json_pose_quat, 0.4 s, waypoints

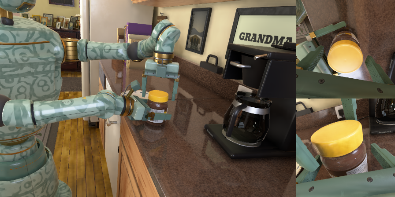R 609 324 50, 38 90 -20, 92 -39 -1, 110. L 604 316 106, 1 0 -100, 83 55 1, 95. Camera 980 -222 344, -57 73 -36, 76 64 10
{"right": {"position": [0.609, 0.324, 0.050], "rotation": [0.353, -0.649, -0.425, -0.523], "gripper": 0.110}, "left": {"position": [0.604, 0.316, 0.106], "rotation": [0.005, 0.473, 0.881, 0.002], "gripper": 0.095}}

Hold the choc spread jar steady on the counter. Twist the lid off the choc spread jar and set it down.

{"right": {"position": [0.609, 0.325, 0.050], "rotation": [0.352, -0.649, -0.425, -0.524]}, "left": {"position": [0.603, 0.317, 0.105], "rotation": [0.001, 0.471, 0.882, 0.002]}}
